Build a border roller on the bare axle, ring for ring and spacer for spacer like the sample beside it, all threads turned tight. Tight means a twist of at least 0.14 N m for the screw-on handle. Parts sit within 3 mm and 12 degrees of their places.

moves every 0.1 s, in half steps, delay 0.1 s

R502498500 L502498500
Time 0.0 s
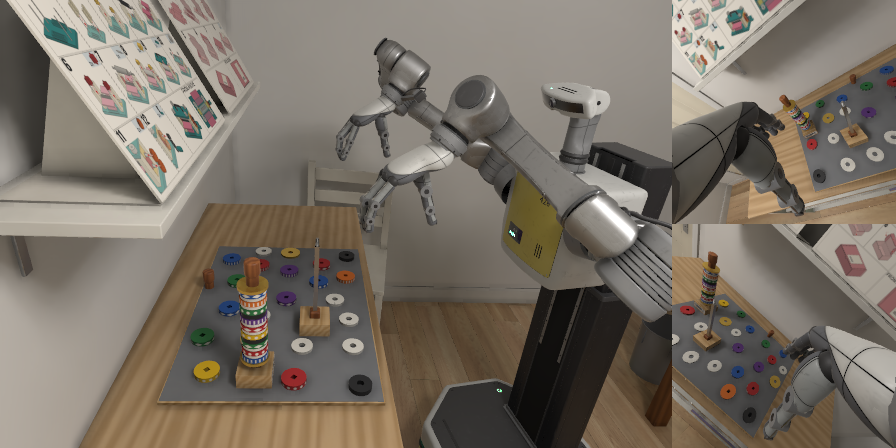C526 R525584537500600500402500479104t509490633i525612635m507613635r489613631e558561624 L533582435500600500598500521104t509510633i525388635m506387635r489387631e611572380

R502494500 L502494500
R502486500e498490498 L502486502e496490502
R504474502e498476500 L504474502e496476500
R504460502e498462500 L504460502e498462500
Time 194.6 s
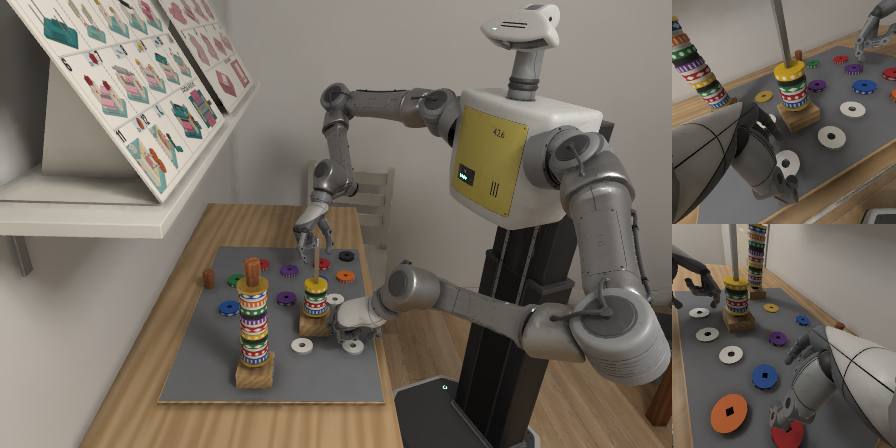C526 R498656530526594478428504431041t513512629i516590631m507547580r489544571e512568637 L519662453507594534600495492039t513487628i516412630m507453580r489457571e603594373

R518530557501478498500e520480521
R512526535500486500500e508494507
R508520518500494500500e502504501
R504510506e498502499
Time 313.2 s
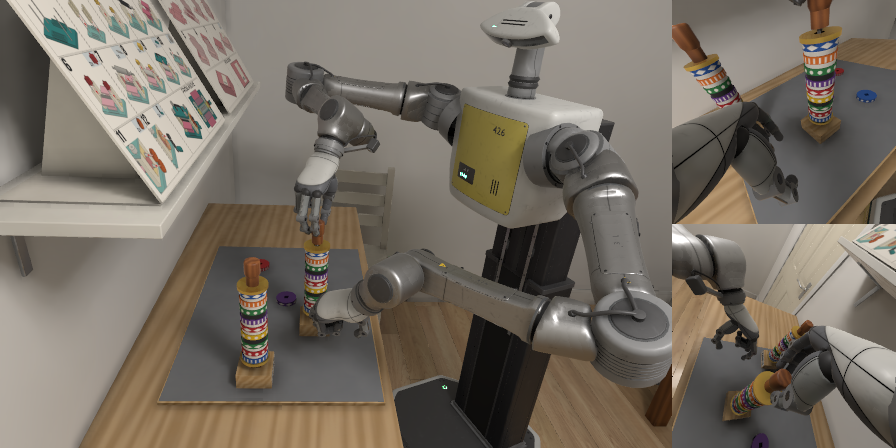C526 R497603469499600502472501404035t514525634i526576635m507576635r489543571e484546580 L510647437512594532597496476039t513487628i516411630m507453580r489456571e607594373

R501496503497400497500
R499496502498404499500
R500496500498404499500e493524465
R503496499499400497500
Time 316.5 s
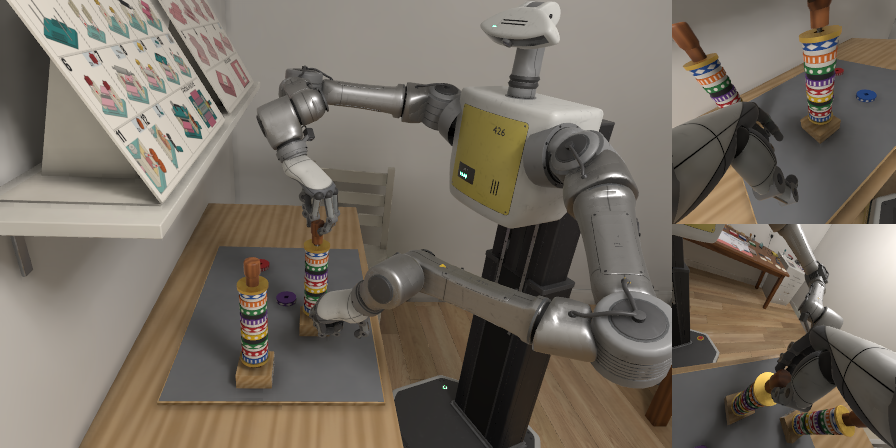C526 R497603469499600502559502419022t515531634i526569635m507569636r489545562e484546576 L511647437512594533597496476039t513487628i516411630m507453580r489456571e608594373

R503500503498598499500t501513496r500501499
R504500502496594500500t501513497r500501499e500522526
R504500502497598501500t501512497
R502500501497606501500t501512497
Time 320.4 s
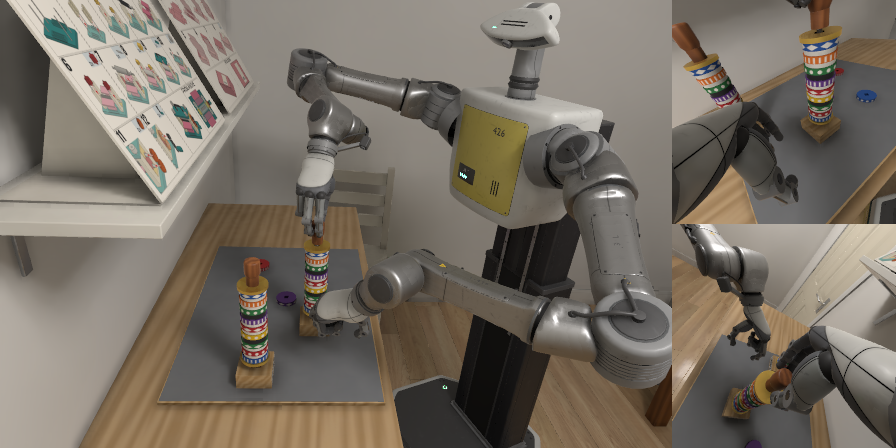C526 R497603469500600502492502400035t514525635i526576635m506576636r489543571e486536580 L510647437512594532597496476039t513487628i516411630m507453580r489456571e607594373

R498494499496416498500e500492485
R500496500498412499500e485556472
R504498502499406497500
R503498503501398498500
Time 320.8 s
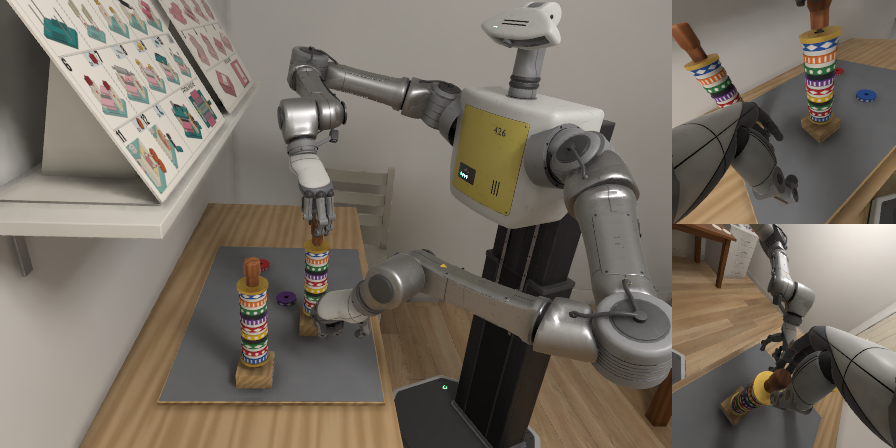C526 R496603469499600500552501415035t514525635i526576635m506576636r489543571e484542576 L511647437512594532597496476039t513487628i516411630m507453580r489456571e607594373

R504496502501392498500
R506496500501386498500
R506496500503388499500e506528384
R506498502503412499500
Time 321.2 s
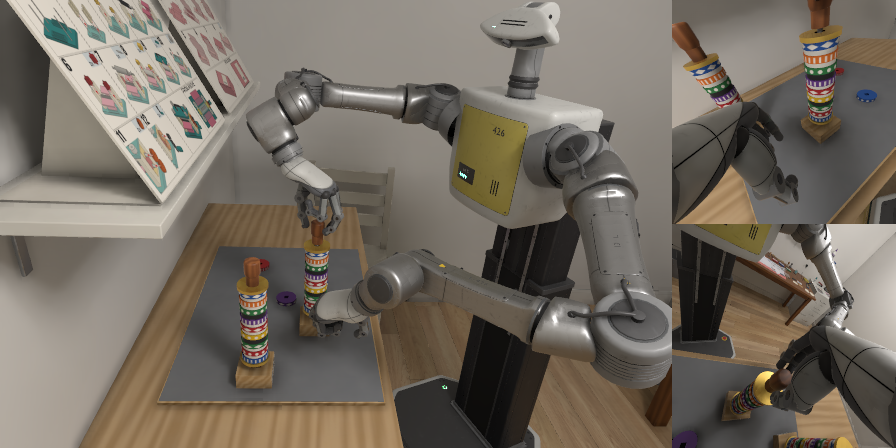C526 R496603469500600499597500477035t514525635i526576635m506576636r489543571e483551558 L510647437512594532597496476039t513487628i516411630m507453580r489456571e607594373

R506498502503442499500e510500433
R502498505502470501500
R500496504502488501500
hold
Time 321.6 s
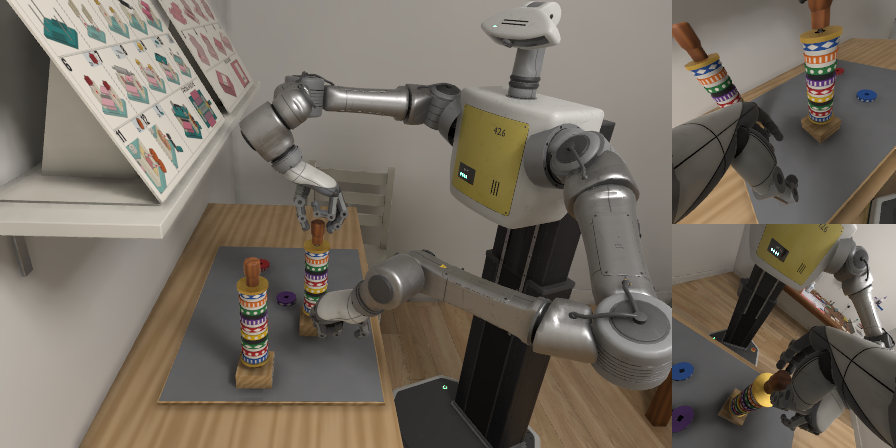C526 R497603469500600499600500504035t514525635i526576635m506576636r489543571e485551550 L511647437512594532597496476039t513487628i516411630m507453580r489456571e607594373

hold
Rt500503500i500499500m500498500
Rt501506500i500495500m500495500
Rt501506500m500494500
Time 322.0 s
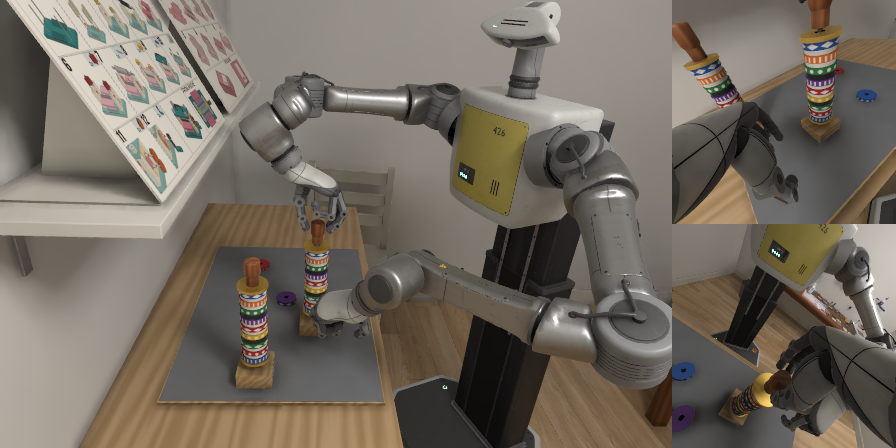C526 R497603469500600500600500505031t515527635i526574635m506574636r489543571e485551549 L511647437512594533597496476039t513487628i516411630m507453580r489456571e607594373

Rt501506500i500495500m500494500
Rt500500499i500495500m500494500
Ri500495500m500497500
Rt501506499i499499500m500498499
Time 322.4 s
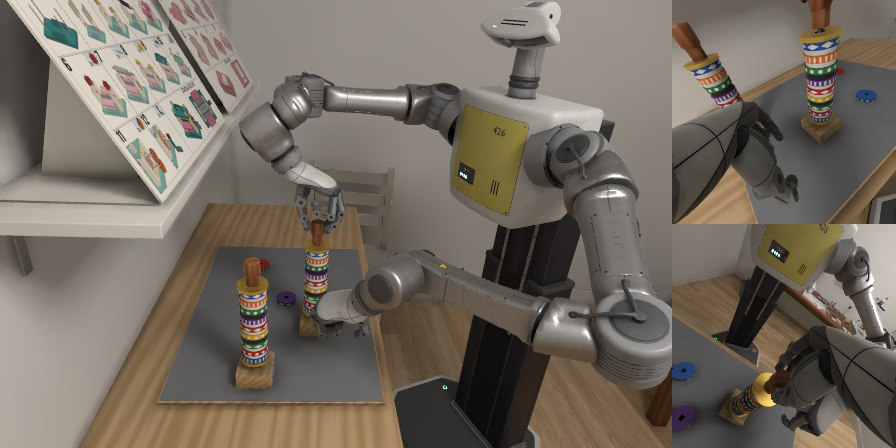C526 R497603469500600500600500505024t515528634i526569636m506569636r489543571e485551549 L511647437512594533597496476039t513487628i516411630m507453580r489456571e607594373

Rt501513498i499499499m500498498r500501498
R502500505500502500500t502518496i499497498m500495497r500500497
R502500505500514500500t501515496i499494498r500500497e499492508
R503500503500532500500t501514496i499493498m500493497r500500497
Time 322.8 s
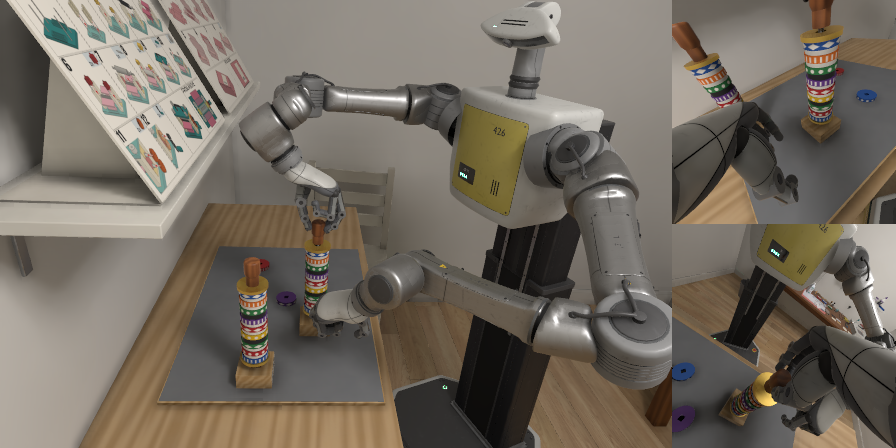C526 R497603469500600500600500501022t515532634i526570635m507570635r489543569e485550550 L510647437512594533597496476039t513487628i516411630m507453580r489456571e607594373

R503500503500564500500t501513496r500500497
R500500504500594500500t501513497r500500497
R500500504499610502500t501513497m500493498r500500497e496472600
R500500504497612501500t501513497r500501497
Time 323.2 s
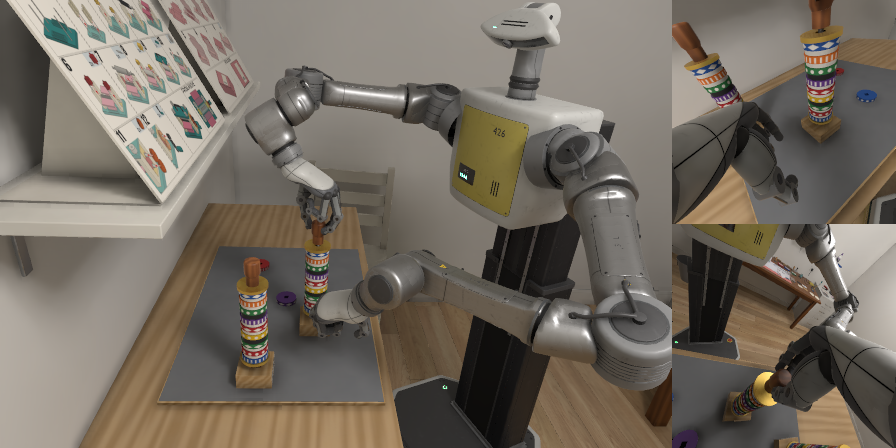C526 R497603469499600501583501445022t515531634i526569635m507569635r489544565e483546566 L510647437512594533597496476039t513487628i516411630m507453580r489456571e607594373

R503500503497604501500t501514496r500501497e510442575
R501500503498594499500t501514497r500501497e517424552
R502500501498588499500t501514497r500501498
R502500501497582501500t501514497e518442520
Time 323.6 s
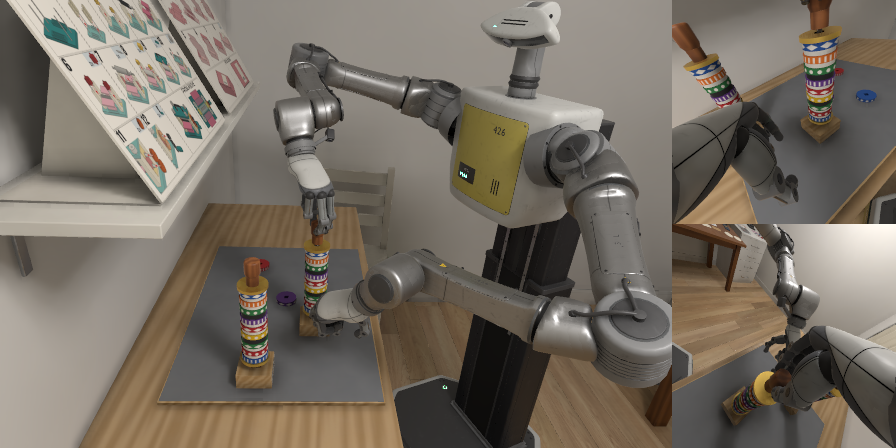C526 R496603469500600502528502404022t515531634i526569635m507569635r489545561e486531577 L511647437512594533597496476039t513487628i516411630m507453580r489456571e607594373

R505500504497580501500t501514496r500502499
R505500504497582501500t501514496
R501500503497594501500t501514496e490530487
R500500500497606501500t501514496
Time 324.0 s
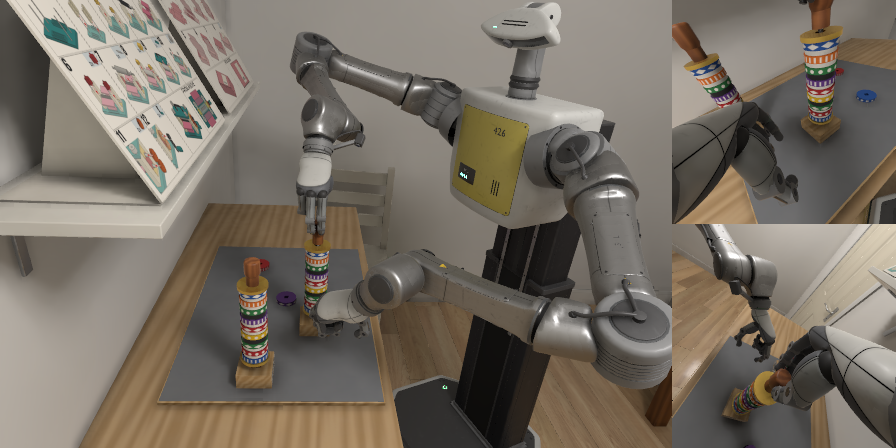C526 R497603469501600501468501405022t515532634i526570635m507570635r489547560e487531578 L510647437512594532597496476039t513487628i516411630m507453580r489456571e607594373

R503500499499612502500t501513496
R503500499499614502500t501513496e498498404
R503498499501614503500t501513496
R500498500501604503500t501514497
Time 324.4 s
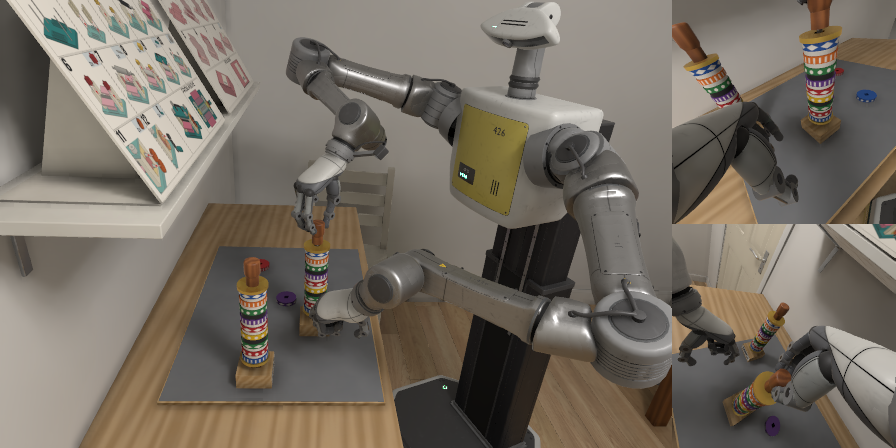C526 R497603469502600499410501457022t515531634i526569635m507569635r489547560e486531562 L510647437512594532597496475039t513487628i516411630m507453580r489456571e607594373

R501498503503576503500t501514497e514490419
R501498503503546503500t501514497
R500498504501522503500t501514496
Rt501514496
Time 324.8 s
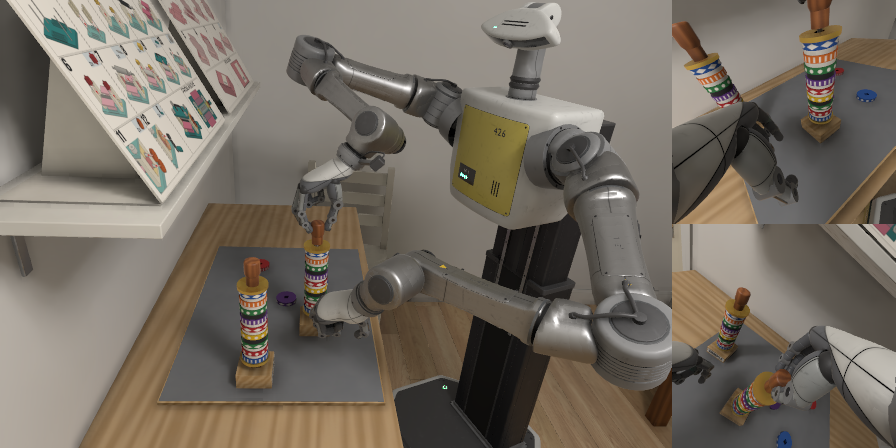C526 R497603469500600500400500494022t515531634i526569635m507569635r489547560e488529550 L511647437512594533597496476039t513487628i516411630m507453580r489456571e607594373

Rt501514496
Rt501514496
Rt501514496
Rt501514496
Rt501514496
Rt501514496
Rt501514496
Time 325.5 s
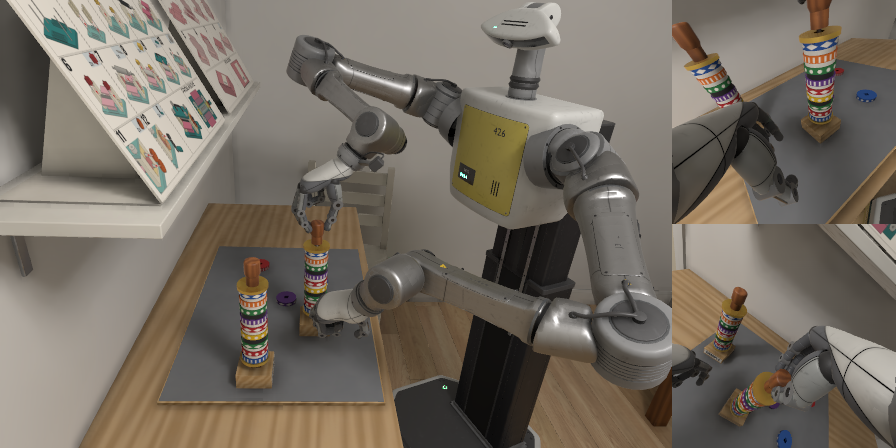C526 R497603469500600500400500495025t515529634i526570635m507571636r489547560e488529550 L511647437512594533597496476039t513487628i516411630m507453580r489456571e607594373

Rt501514496
Rt501514496
Rt501512497i499495499m500494498
Rt500505499i500498499m500497499
Rt500499500i500500499m500501500
Ri500501500
Rm500501500
Rt500499500i500501501m500501500
Rt500498500i500502500m500502500
Rt499495500i500505500m500505500r500499502
Rt499495500r500498506
Rt500497500r500497507
Ri499501500r500498507
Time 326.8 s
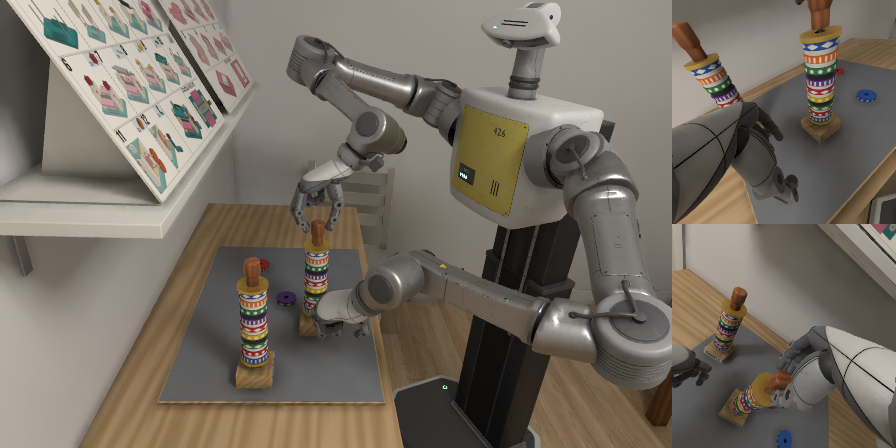C526 R497603469500600500400500495035t514525634i526576635m507576636r489545564e488529550 L510647437512594533597496476039t513487628i516411630m507453580r489456571e607594373

Rt500501500r500499505
hold
R501498503500488500500r500500502
R501498503500470500500
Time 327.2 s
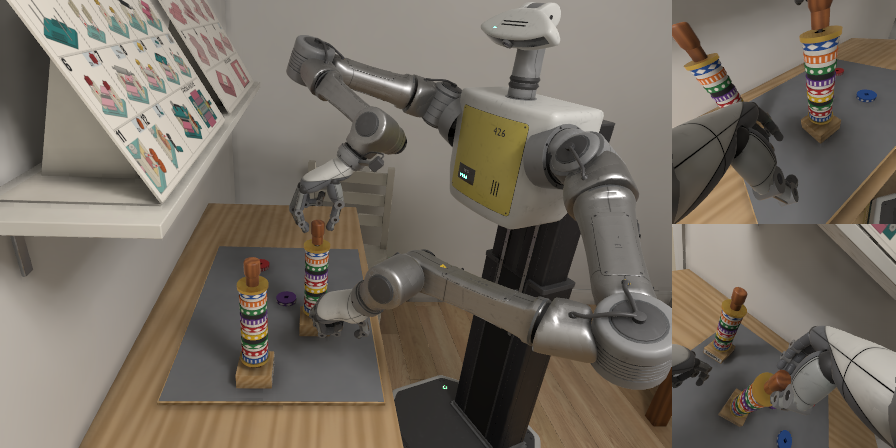C526 R497603469500600500400500494035t514525634i525576635m507576636r489544570e488530551 L511647437512594533597496476039t513487628i516411630m507453580r489456571e607594373

R500498504500440500500
R500498504500410500500e485516591
R500500506499392497500
R501498507499386497500e497512602
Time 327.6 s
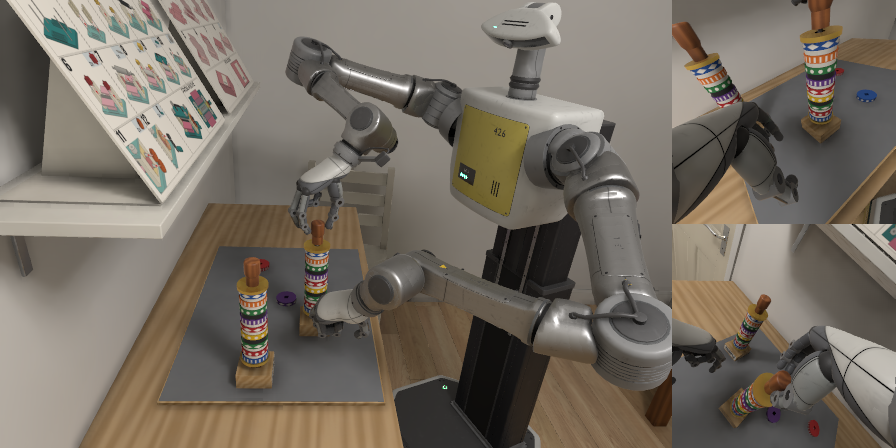C526 R497603468500600501415500447035t514525634i525576635m507576636r489544571e486532566 L510647437512594533597496476039t513487628i516411630m507453580r489456571e607594373

R502498505498386499500
R503498503498386499500e510480554
R502498501496400498500e517452522
R500496500496416498500
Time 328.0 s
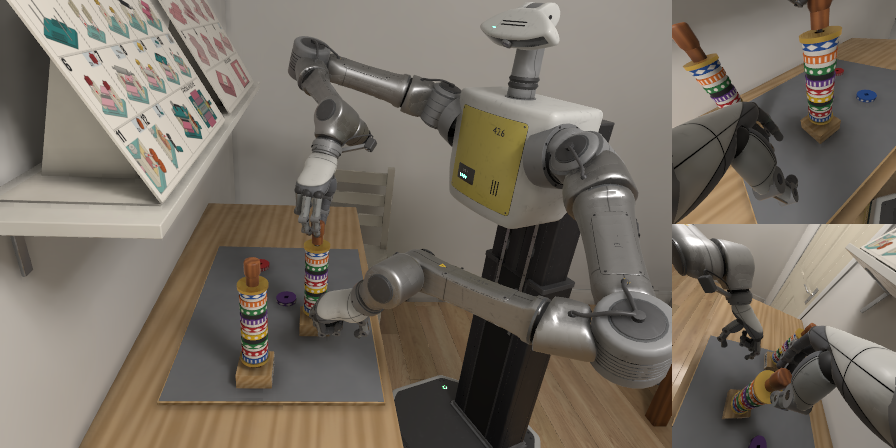C526 R497603469499600502480502402035t514525634i525576635m507576636r489544571e488527578 L510647437512594532597496476039t513487628i516411630m507453580r489456571e607594373

R498494499498426499500e506476485
R498494499498424499500e484546487
R502498501499418497500e469602485
R502500505501410498500
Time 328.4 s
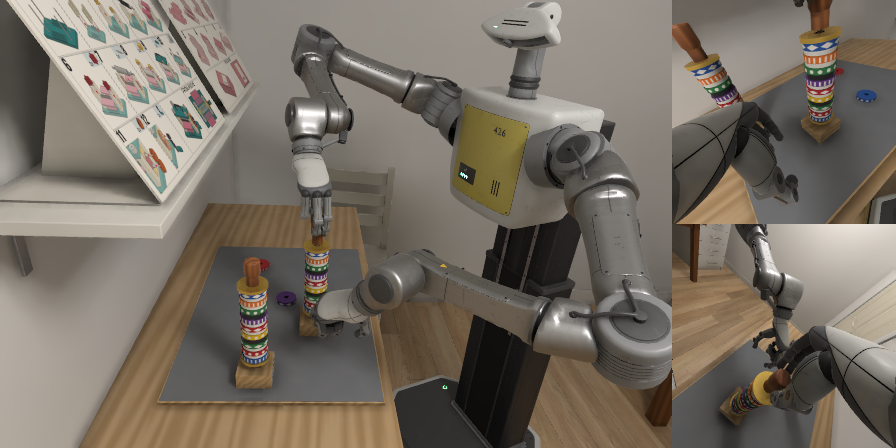C526 R496603469499600500534500406035t514525634i525576635m507576636r489544571e486533576 L511647437512594533597496476039t513487628i516411630m507453580r489456571e607594373

R502498505501400498500
R506498502501392498500
R506498500503388499500
R504498502502392501500e506530390
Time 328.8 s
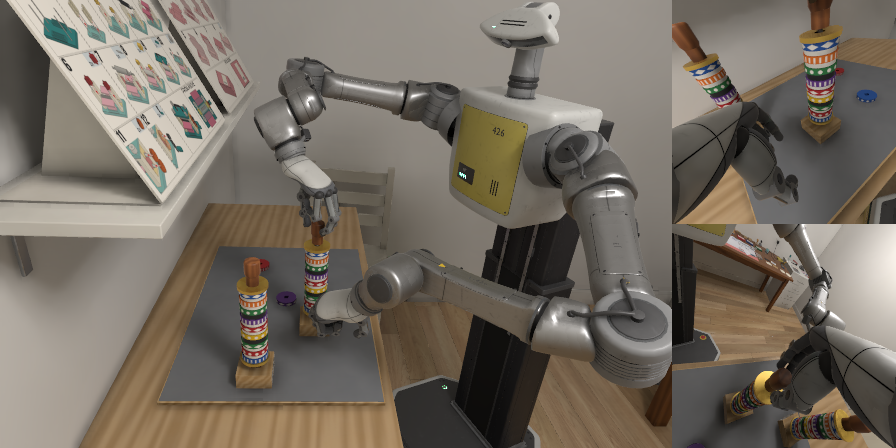C526 R496603469500600499588500452035t514525634i525576635m507576636r489544571e483547562 L510647437512594532597496476039t513487628i516411630m507453580r489456571e607594373

R504498502502416501500
R503498503502446501500
R501498507504474502500
R500498506
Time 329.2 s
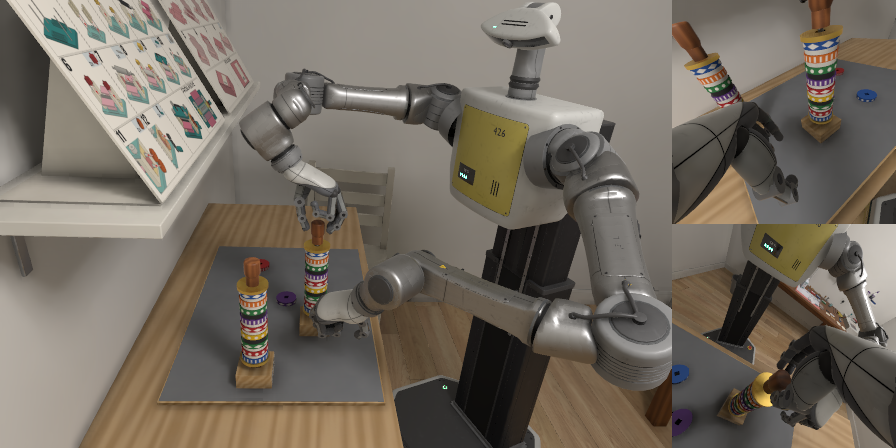C526 R497603469500600499600500503035t514525634i525576635m507576636r489544571e485549550 L511647437512594533597496476039t513487628i516411630m507453580r489456571e607594373

R500498504502500501500
R501500503
hold
Rt500501500m500499500
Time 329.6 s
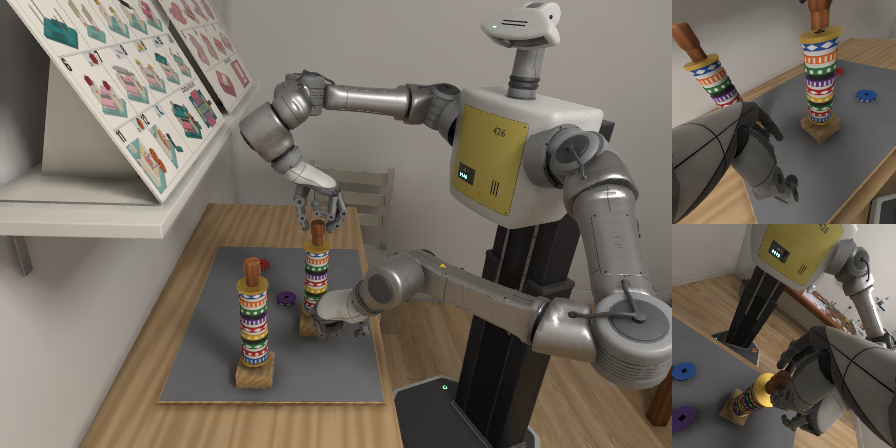C526 R497603469500600500600500504035t514525634i525576635m507576636r489544571e485549549 L510647437512594532597496475039t513487628i516411630m507453580r489456571e607594373

Rt501505500i500496500m500495500
Rt501506500i500495500m500494500
Rt501505500i500495500m500494500
Rt501505500i500495500m500494500
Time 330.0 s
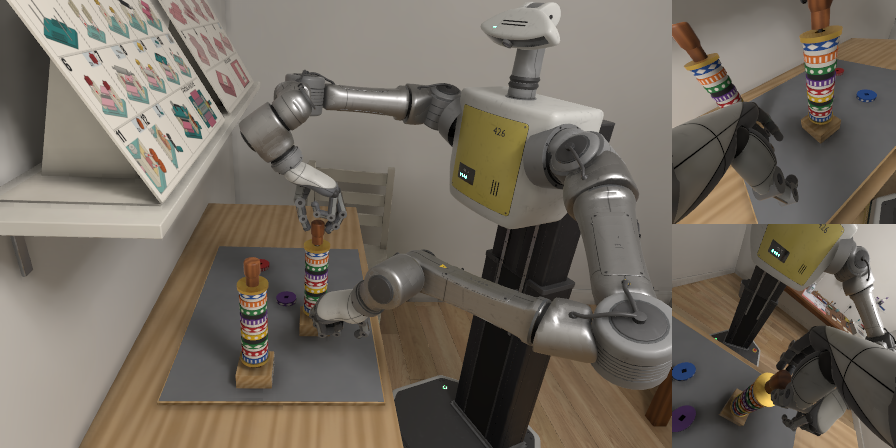C526 R497603469500600500600500504026t515529635i525572635m507571636r489544571e485549549 L511647437512594533597496476039t513487628i516411630m507453580r489456571e607594373

Rt500500499i500495500m500499499
Ri500495500
Rt501505499i500499500m500496499
Rt501512498i500498499m500494499r500500498
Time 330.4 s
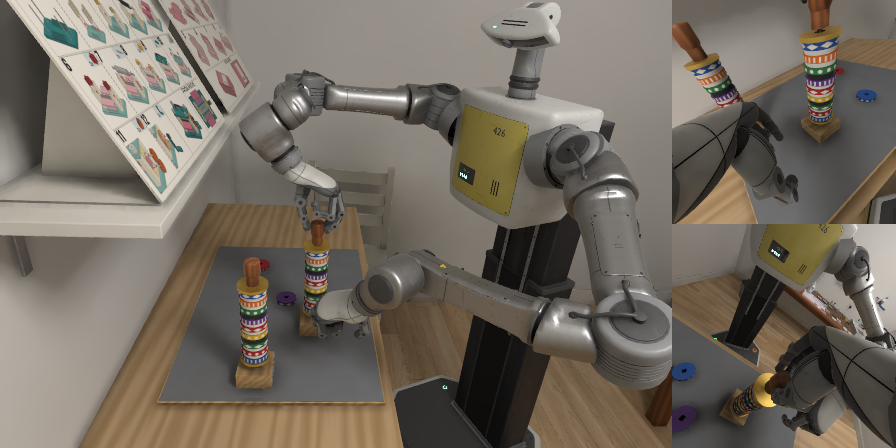C526 R497603469500600500600500504025t515528634i526568636m507570635r489544571e485549549 L511647437512594533597496476039t513487628i516411630m507453580r489456571e607594373

Rt501513497i499497498m500493498r500500497
Rt501512497r500500497
R501498503500510500500t501511498r500500497
R501498503500526500500t501511498r500500497
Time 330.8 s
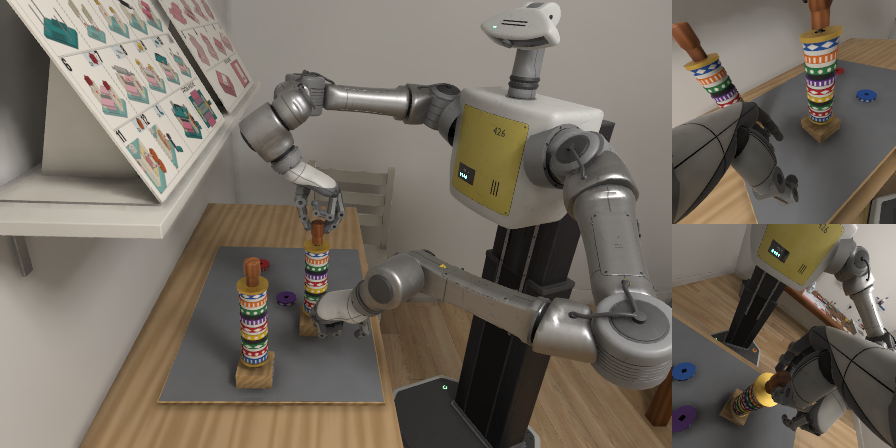C526 R497603469500600500600500504022t515531634i525569635m507570636r489544568e485549550 L510647437512594533597496476039t513487628i516411630m507453580r489456571e607594373

R501500503500554500500t501511497i500496499m499493497r500500497
R502500505499586502500t501512497r500501497e491484576
R502500505497606501500t501512497i499495499m499492497r500501497
R500500504498612499500t501514497r500501497e502458596
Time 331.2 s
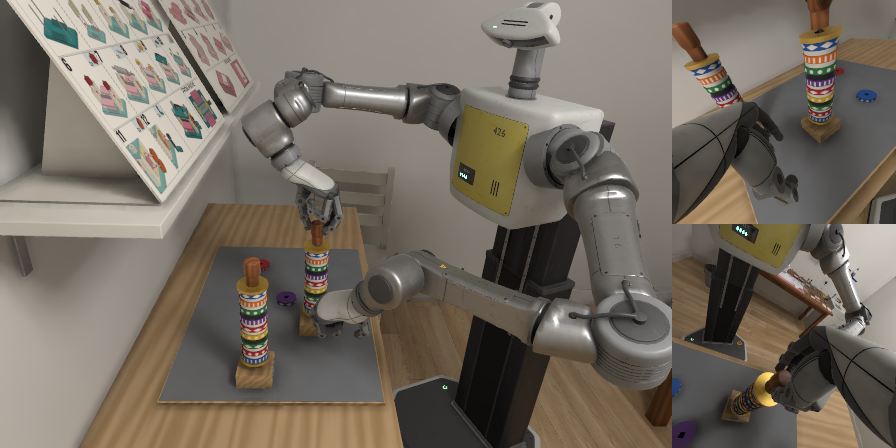C526 R497603469499600501591501459022t515531634i526569635m507570636r489544564e483546564 L510647437512594533597496476039t513487628i516411630m507453580r489456571e607594373

R500500504498608499500t501514497i499494499m500491497r500501497
R501500503497598501500t501514496e517426559
R502500501497590501500t501514496r500501499
R501500503497582501500t501514496r500501499e520432521
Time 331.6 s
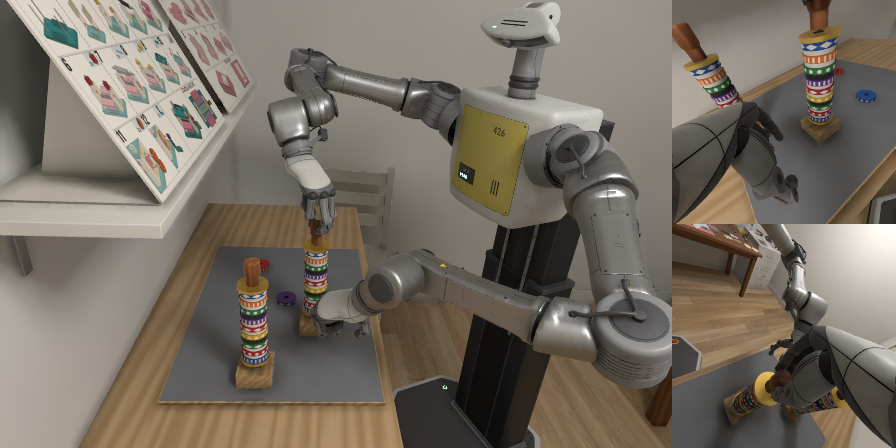C526 R496603469500600501539501408022t515531634i526568635m507569636r489545561e486531577 L511647437512594533597496476039t513487628i516411630m507453580r489456571e607594373

R503500503498578499500t501514496i499495498e513460512
R505500504498576499500t501514496
R503500503497588501500t501514496
R501500503499600502500t501514497
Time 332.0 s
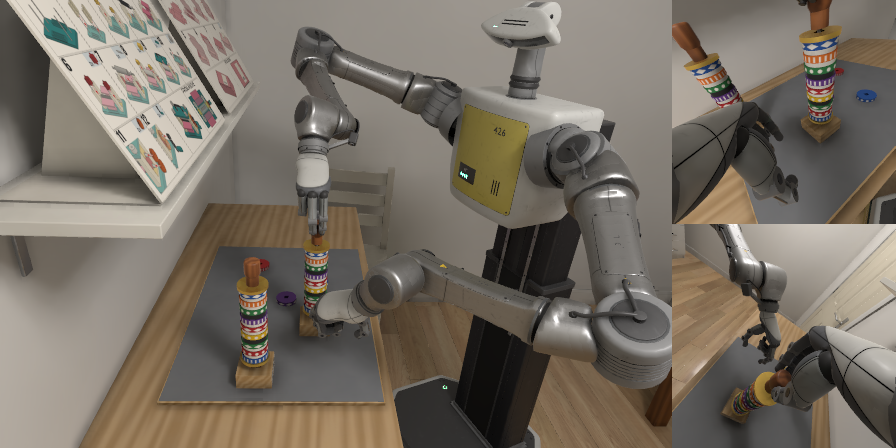C526 R497603469501600501484501401022t515531634i526568635m507569636r489546560e487529578 L511647437512594533597496476039t513487628i516411630m507453580r489456571e607594373

R502498501499610502500t501514497e489522442
R502498501499612502500t501514497e498500415
R502500501499614502500t501514496
R502498501501610503500t501514496e511484388
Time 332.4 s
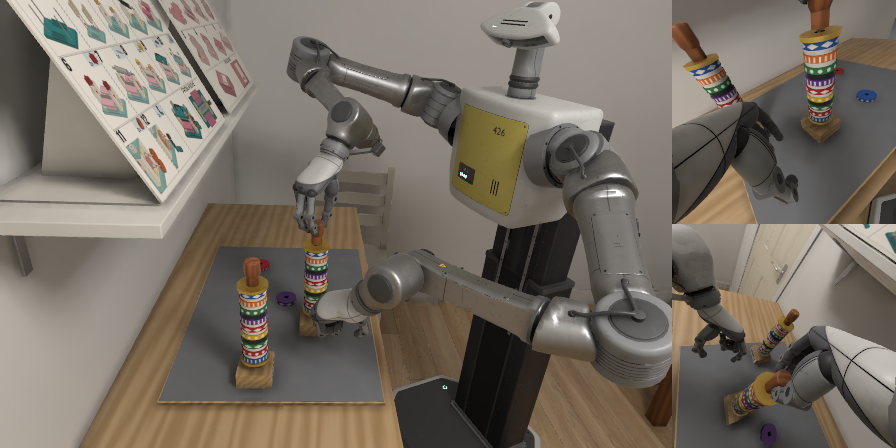C526 R496603469501600499419501441022t515531635i526568635m507569636r489546560e486531564 L510647437512594532597496476039t513487628i516411630m507453580r489456571e607594373

R501498503503588503500t501514496
R501498503503558503500t501514496
R500498504502530501500t501514496
hold
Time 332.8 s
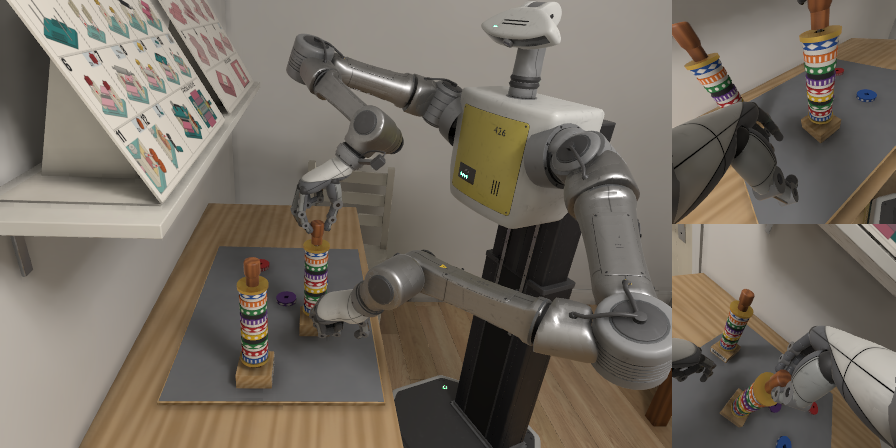C526 R497603468500600499400500492022t515531634i526568635m507569636r489546560e488529551 L511647437512594533597496476039t513487628i516411630m507453580r489456571e607594373

R502498505502502501500
hold
hold
Rt501511497i499496499m499492497
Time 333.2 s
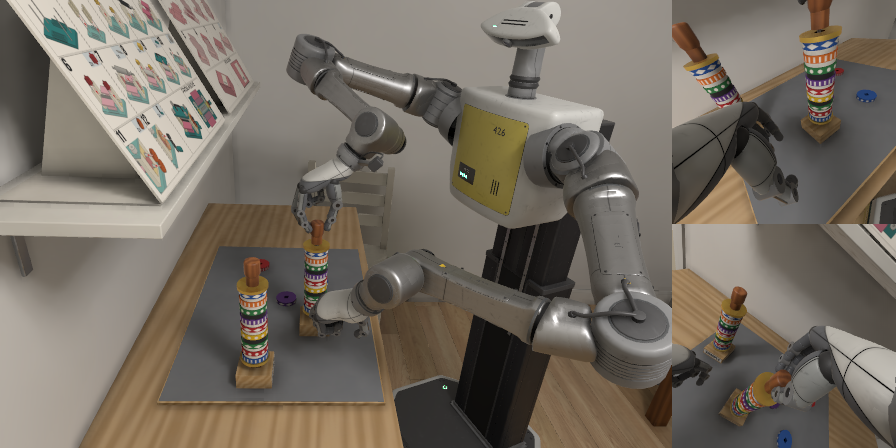C526 R496603469500600500400500495022t515531634i526568635m507569636r489546560e489529550 L510647437512594532597496475039t513487628i516411630m507453580r489456571e607594373

Rt500504499i500498500m500497499
Rt500499500i500501500m500501500
hold
Ri500501500m500501500
Rt500499500i500501500m500501500
Rt500498500i500503500m500503500
Rt499495500i500506500m500506500r500499503
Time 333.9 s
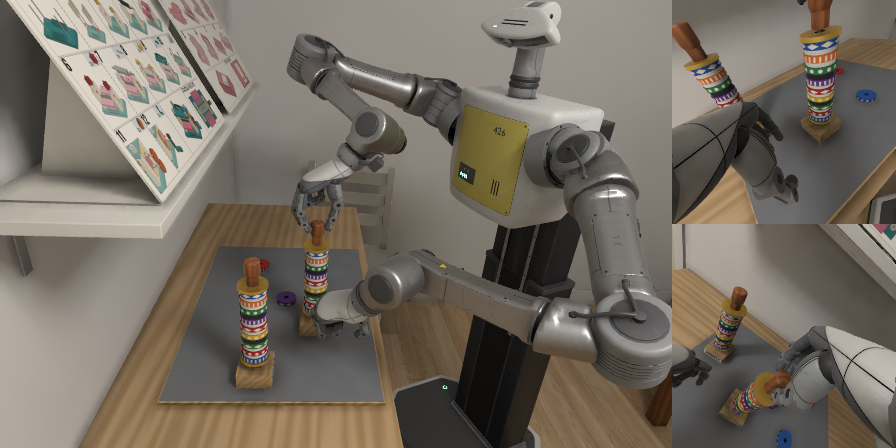C526 R497603469500600500400500495027t515528635i526571635m507572636r489546560e489529550 L511647437512594533597496476039t513487628i516411630m507453580r489456571e607594373

Rr500499506
Rt500498499m500503499r500499506
Rm500500499r500499506
Rt500501500r500499505
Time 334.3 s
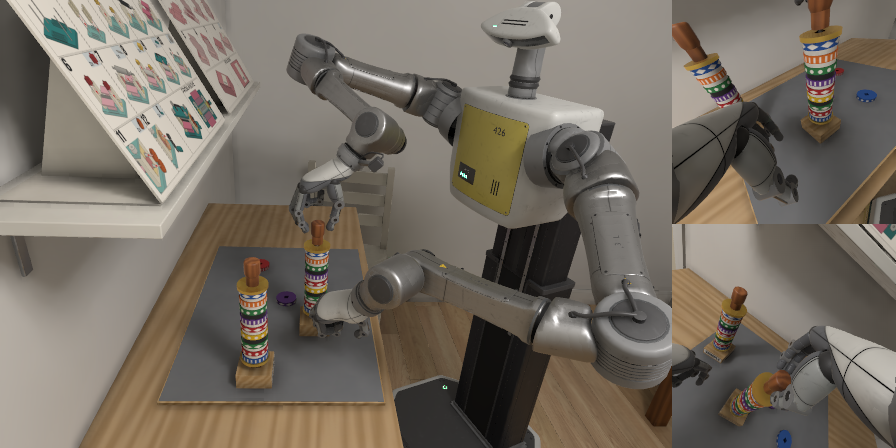C526 R496603469500600500400500495035t514525634i526576635m507577635r489545567e489529550 L510647437512594533597496476039t513487628i516411630m507453580r489456571e607594373

R501498503500498500500r500499504
R501498503500486500500
R501498503500468500500
R500500504498438499500e490508563
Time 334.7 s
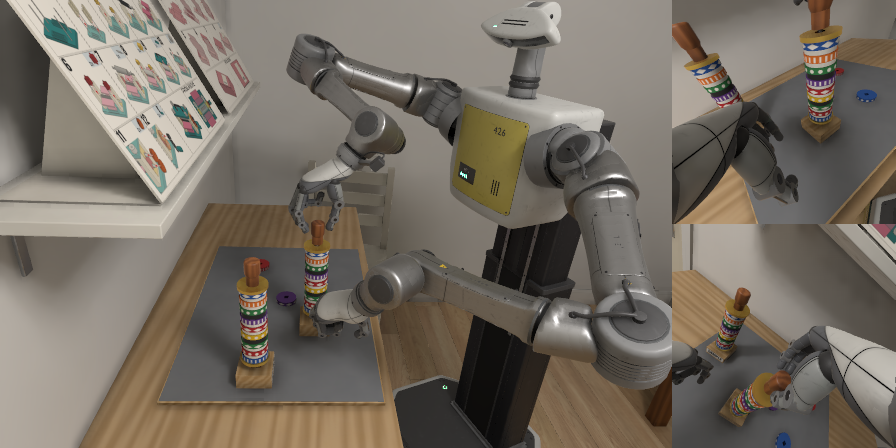C526 R497603469500600501401500484035t514525634i526576635m507576635r489544571e488529552 L511647437512594533597496476039t513487628i516411630m507453580r489456571e607594373

R500498504498408499500r500500501
R502498505498390499500
R502498505498386499500e495514602
R502498505498386499500
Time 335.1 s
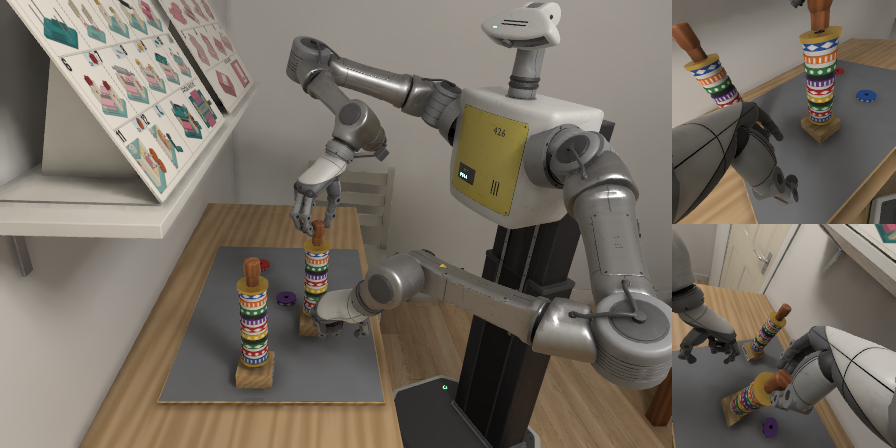C526 R497603469500600501436501423035t514525634i526576635m507576635r489544572e486532572 L510647437512594532597496476039t513487628i516411630m507453580r489456571e607594373

R503498503498388499500
R502496501499402497500e517452518
R500494500497418497500
R498494499496428498500
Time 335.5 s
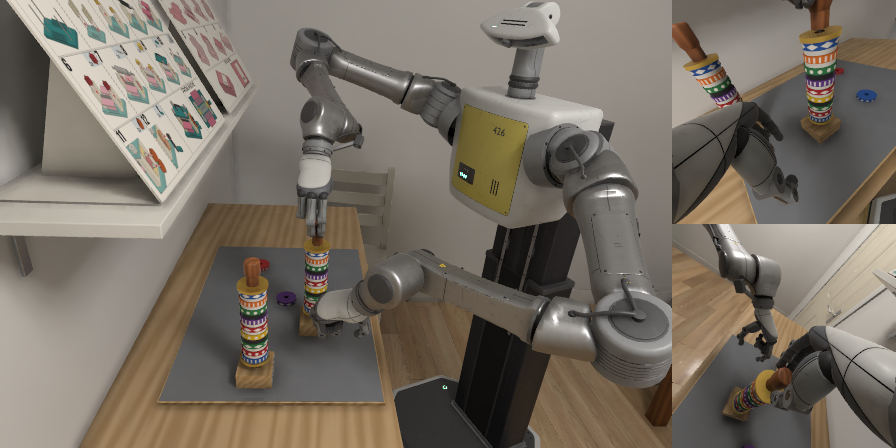C526 R497603469500600501502501400035t514525634i526576635m507576635r489544572e489524577 L510647437512594532597496476039t513487628i516411630m507453580r489456571e607594373

R498496499498428499500e486542488
R502496501500420500500e467606485
R502500505501410498500
R502498505501400498500
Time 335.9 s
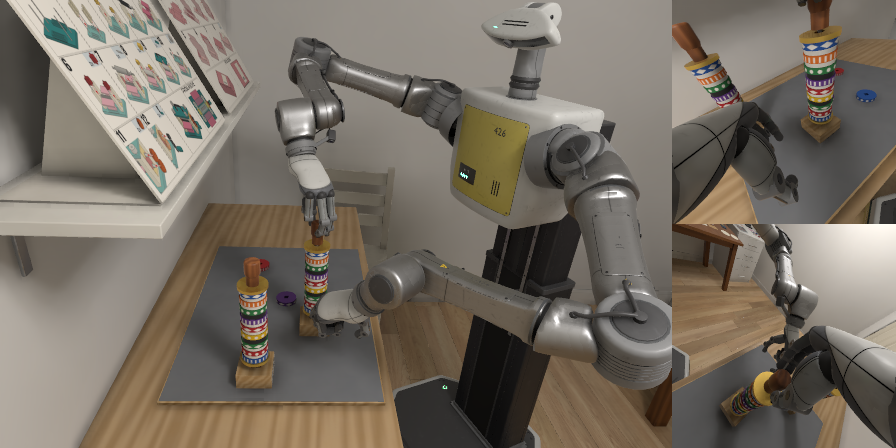C526 R496603469499600500556501417035t514525634i526576635m507576635r489544572e485537574 L510647437512594532597496476039t513487628i516411630m507453580r489456571e607594373

R506498502501392498500
R506498500500386500500e496552393
R504498502502392501500
R501496503502418501500
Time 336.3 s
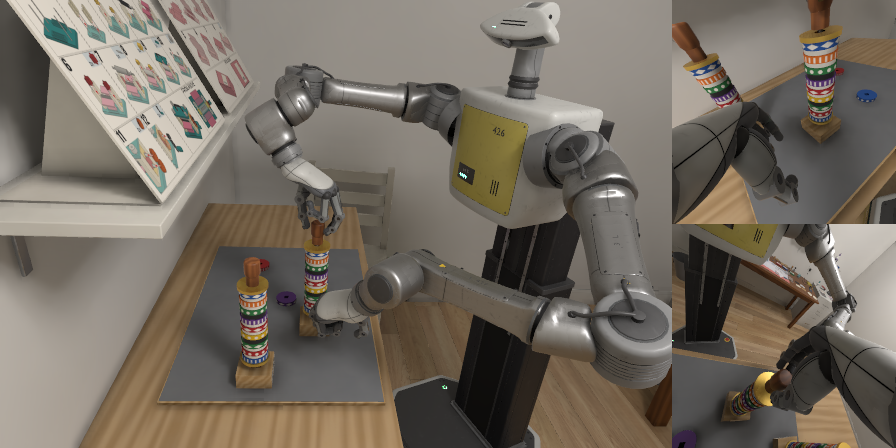C526 R497603469500600499598500480035t514525634i526576635m507576635r489544572e484548557 L510647437512594532597496476039t513487628i516411630m507453580r489456571e607594373

R501498503502448501500
R500500504502474501500
hold
R500498504
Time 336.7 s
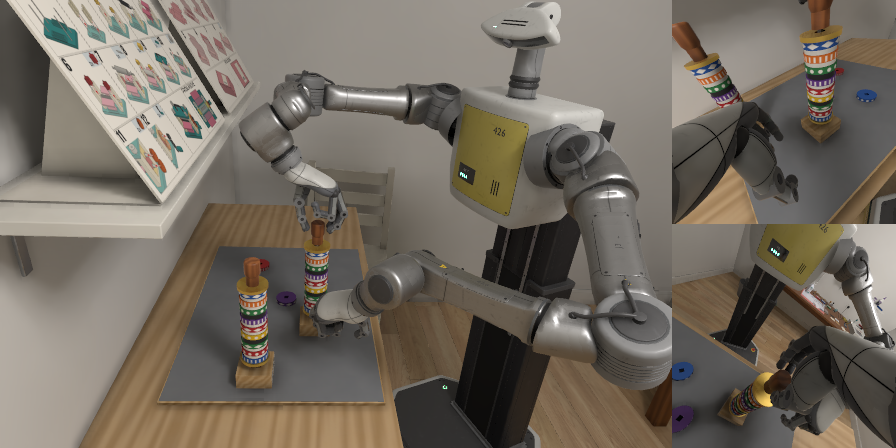C526 R497603469501600499600499504035t514525634i526576635m507576635r489544572e485550550 L511647437512594532597496476039t513487628i516411630m507453580r489456571e607594373

hold
Rt500502500i500498500m500498500
Rt501505500i500495500m500495500
Rt501505500
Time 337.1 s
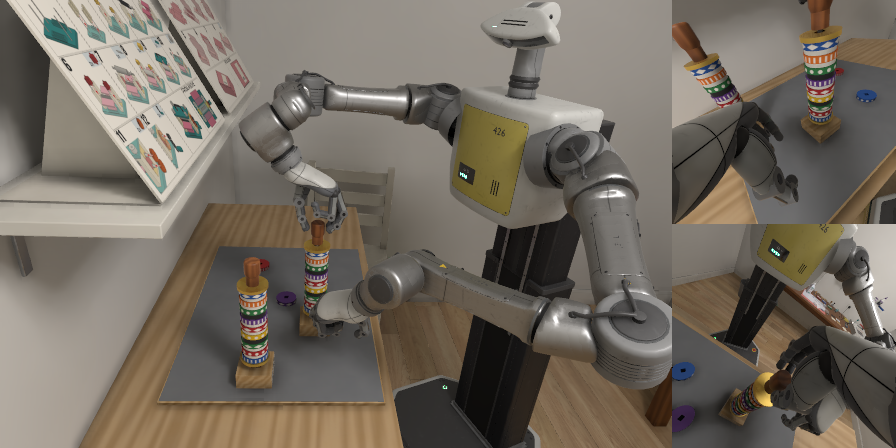C526 R497603469500600500600500504031t515527634i526574635m507574635r489544572e485550549 L511647437512594533597496476039t513487628i516411630m507453580r489456571e607594373

Rt501505500i500495500m500495500
Rt501504500i500495500m500495500
Rt500499500i500495500m500498500
Rt500503499i499499499
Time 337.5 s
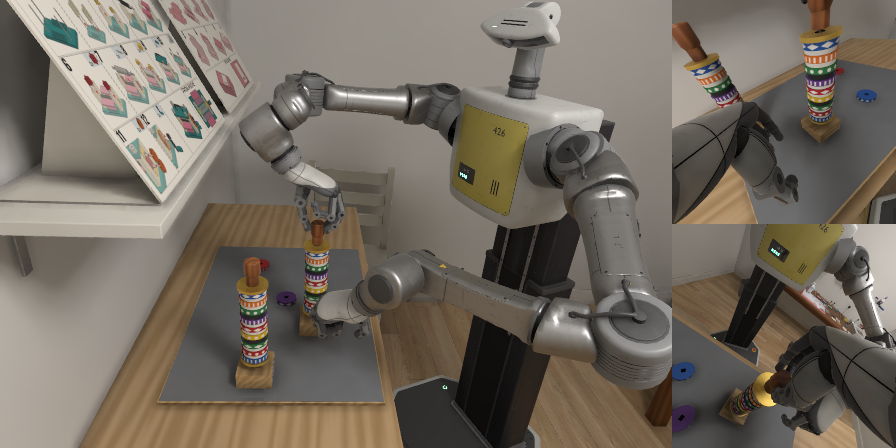C526 R497603469500600500600500504025t515529635i526569636m507570636r489544572e485550549 L511647437512594533597496476039t513487628i516411630m507453580r489456571e607594373

Rt501509498i499498499m499497499r500500498
Rt502515496i499497499m499496498r500500497
Rt501512497i499496499r500500497
R503498503500504500500t501511497i499494499m500494498r500500497
R503498503500516500500t501511497r500500497e499492508
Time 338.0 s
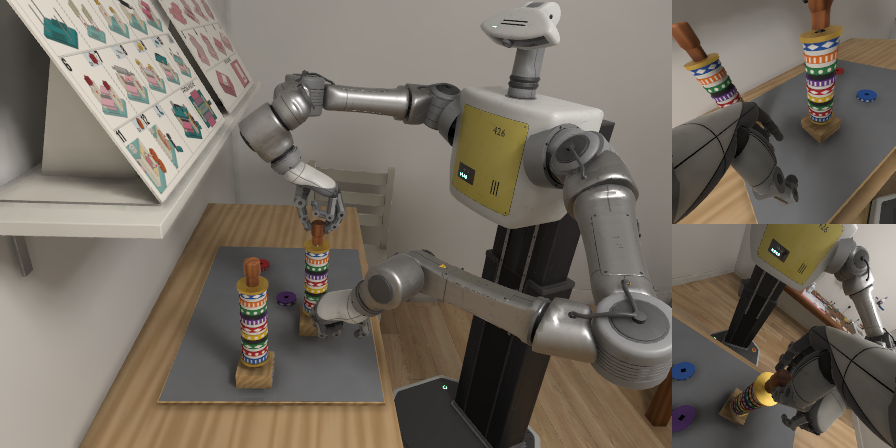C526 R497603469500600500600500503022t515531634i526570635m506570635r489544568e485550550 L510647437512594533597496476039t513487628i516411630m507453580r489456571e607594373

R503500503500538500500t501511497r500500497
R502500505500570500500t501512497r500500497
R500500504500598500500t501513497m500494498r500501497e492482588
R500500504499612502500t501513497i499494498r500501497
